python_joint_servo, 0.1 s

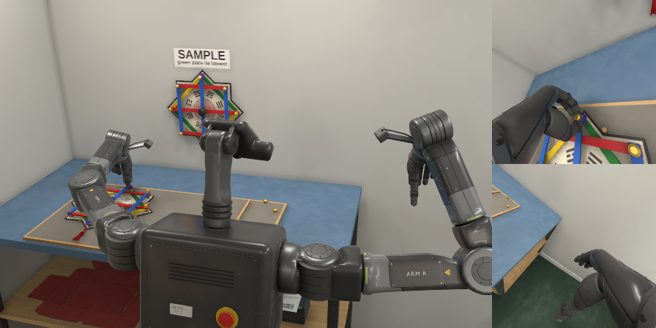R joints 104 81 -29 112 -85 115 -150, 365 -412 277, 0 0 -100, 100 0 0, 96, tips 15 -12 123, 21 106 124, 4 106 125, -13 107 122, -28 104 102. L joints 105 51 -81 42 69 -63 23, 693 568 50, 0 0 -100, -87 -49 0, 18, tips 15 -30 124, 24 -64 125, 6 -63 125, -10 -40 64, -22 -40 57. Torso joints 138. Base. Camera -858 -352 853, 88 26 -39, 28 -96 -3
right.servo_j([1.823, 1.408, -0.513, 1.960, -1.492, 2.009, -2.624])
right.gripper.move(0.096)
right.move_thumb(0.015, -0.012, 0.123)
right.move_index(0.021, 0.106, 0.124)
right.move_middle(0.004, 0.106, 0.125)
right.move_ring(-0.013, 0.107, 0.122)
right.move_little(-0.028, 0.104, 0.102)
left.servo_j([1.830, 0.886, -1.417, 0.741, 1.209, -1.095, 0.410])
left.gripper.move(0.018)
left.move_thumb(0.015, -0.030, 0.124)
left.move_index(0.024, -0.064, 0.125)
left.move_middle(0.006, -0.063, 0.125)
left.move_ring(-0.010, -0.040, 0.064)
left.move_little(-0.022, -0.040, 0.057)
torso.move(0.138)
base.move(0.000, 0.000, 0.000)

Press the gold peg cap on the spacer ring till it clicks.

left.servo_j([1.834, 0.881, -1.416, 0.733, 1.209, -1.097, 0.406])
left.gripper.move(0.010)
left.move_thumb(0.015, -0.035, 0.124)
left.move_index(0.024, -0.058, 0.125)
left.move_middle(0.006, -0.059, 0.125)
left.move_ring(-0.010, -0.041, 0.066)
left.move_little(-0.021, -0.039, 0.060)
